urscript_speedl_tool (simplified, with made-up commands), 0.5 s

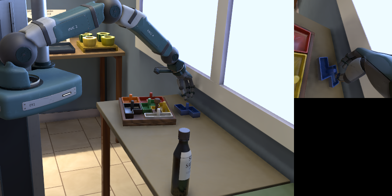R 205 562 1539, 23 96 -15, 55 0 83, 27, tips 16 26 124, 24 68 125, 6 68 126. Base. Camera 647, 1 35 94, 100 -4 0

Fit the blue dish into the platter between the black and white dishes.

speedl(in_tool([0.010, 0.002, 0.032, 0.00, 0.00, 0.00]), a=5)
rq_move(192)
set_thumb([0.000, 0.006, -0.001])
set_index([0.000, -0.003, -0.001])
set_middle([0.000, -0.003, -0.001])
set_base([0.000, 0.000, 0.000])
